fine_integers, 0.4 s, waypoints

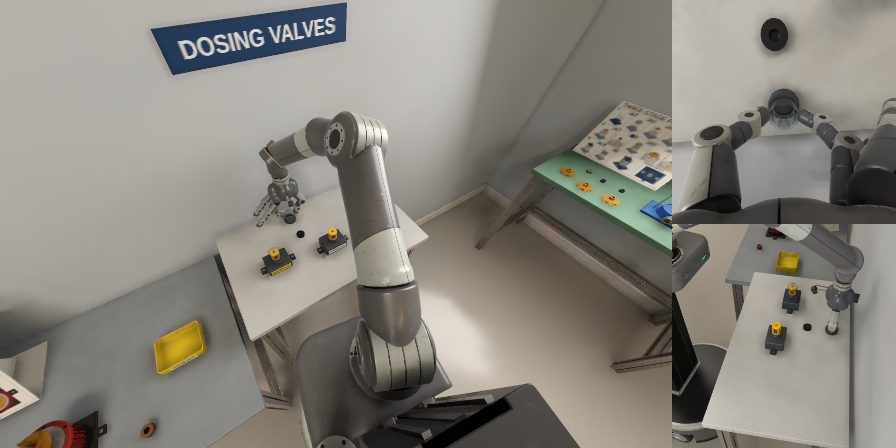R 700 73 53, 1 0 -100, -3 100 0, 36, tips 0 -31 176, 30 124 157, 0 28 178, -30 124 157. Camera 10 129 816, 57 -22 -79, -36 -93 0
70019,7331,5262,-467,31361,-8,3604,0,-3104,17571,3034,12416,15738,0,2830,17795,-3034,12401,15742

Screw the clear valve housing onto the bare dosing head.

69757,7145,8105,-1663,31324,-9,1912,0,-1657,17146,3034,11084,16802,0,830,17095,-3034,11068,16808
